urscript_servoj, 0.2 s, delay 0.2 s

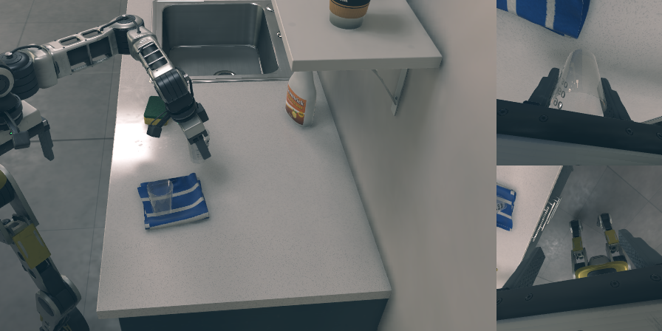R joints 128 7 -89 87 -53 96 -98, 339 41 1182, 0 0 -100, 0 -100 0, 110. L joints 91 83 -85 110 74 -96 -90, 398 461 996, 13 28 -95, -90 43 0, 58. Torso joints 411. Camera 1107 -289 1915, -43 58 -69, 78 63 4
servoj([2.2273, 0.1248, -1.5615, 1.5221, -0.9211, 1.6836, -1.7025]) # right
rq_move(0) # right
servoj([1.5804, 1.4466, -1.4788, 1.9184, 1.2866, -1.6735, -1.5747]) # left
rq_move(121) # left
set_torso([0.411])

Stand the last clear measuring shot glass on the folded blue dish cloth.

servoj([2.2280, 0.1233, -1.5613, 1.5216, -0.9206, 1.6833, -1.7015]) # right
servoj([1.5676, 1.2640, -1.5220, 1.9896, 1.2836, -1.6986, -1.3164]) # left
rq_move(145) # left
